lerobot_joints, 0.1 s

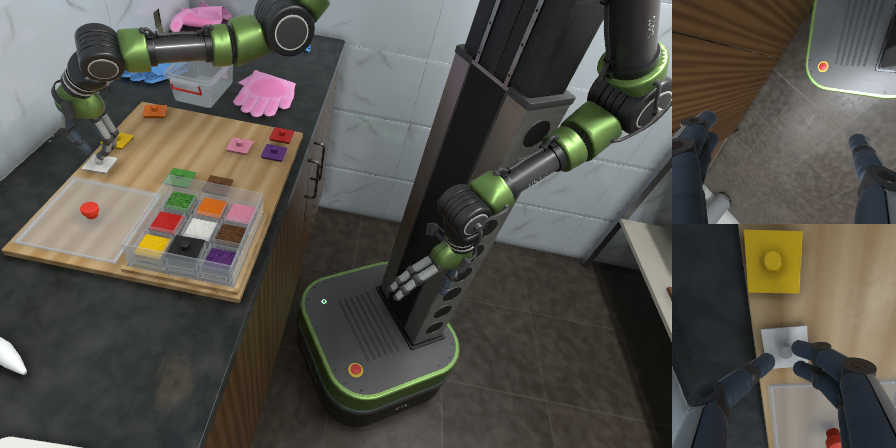R joints 0 31 59 -23 -56 -143, 708 -253 922, 0 0 -100, -87 49 0, 17, tips 0 -18 145, 12 16 147, -12 16 147. L joints 2 -50 111 -1 -80 -1, 122 222 787, 38 0 -93, -93 0 -38, 126, tips 0 75 145, 12 -74 147, -12 -74 147. Torso joints 745. Base. Camera 597 633 1537, -35 -61 -71, -91 39 12
{"right_j1.pos": -0.3, "right_j2.pos": 30.5, "right_j3.pos": 59.4, "right_j4.pos": -22.6, "right_j5.pos": -56.0, "right_j6.pos": -143.3, "right_grip.pos": 13, "right_thumb_x.pos": 0.0, "right_thumb_y.pos": -17.6, "right_thumb_z.pos": 145.2, "right_index_x.pos": 11.5, "right_index_y.pos": 16.1, "right_index_z.pos": 146.5, "right_middle_x.pos": -11.5, "right_middle_y.pos": 16.0, "right_middle_z.pos": 146.6, "left_j1.pos": 1.7, "left_j2.pos": -49.6, "left_j3.pos": 111.4, "left_j4.pos": -0.6, "left_j5.pos": -79.6, "left_j6.pos": -1.5, "left_grip.pos": 100, "left_thumb_x.pos": 0.0, "left_thumb_y.pos": 75.2, "left_thumb_z.pos": 145.4, "left_index_x.pos": 11.5, "left_index_y.pos": -74.1, "left_index_z.pos": 146.5, "left_middle_x.pos": -11.5, "left_middle_y.pos": -74.1, "left_middle_z.pos": 146.5, "t1.pos": 745.5, "forward.pos": 0.0, "left.pos": 0.0, "turn_left.pos": 0.0}

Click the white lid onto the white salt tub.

{"right_j1.pos": -0.3, "right_j2.pos": 30.6, "right_j3.pos": 58.5, "right_j4.pos": -22.8, "right_j5.pos": -55.2, "right_j6.pos": -142.9, "right_grip.pos": 13, "right_thumb_x.pos": 0.0, "right_thumb_y.pos": -17.7, "right_thumb_z.pos": 146.0, "right_index_x.pos": 11.5, "right_index_y.pos": 16.4, "right_index_z.pos": 146.7, "right_middle_x.pos": -11.5, "right_middle_y.pos": 16.4, "right_middle_z.pos": 146.7, "left_j1.pos": 1.7, "left_j2.pos": -49.6, "left_j3.pos": 111.4, "left_j4.pos": -0.6, "left_j5.pos": -79.7, "left_j6.pos": -1.4, "left_grip.pos": 100, "left_thumb_x.pos": 0.0, "left_thumb_y.pos": 75.2, "left_thumb_z.pos": 145.4, "left_index_x.pos": 11.5, "left_index_y.pos": -74.1, "left_index_z.pos": 146.5, "left_middle_x.pos": -11.5, "left_middle_y.pos": -74.1, "left_middle_z.pos": 146.5, "t1.pos": 745.5, "forward.pos": 0.2, "left.pos": 0.2, "turn_left.pos": 0.0}
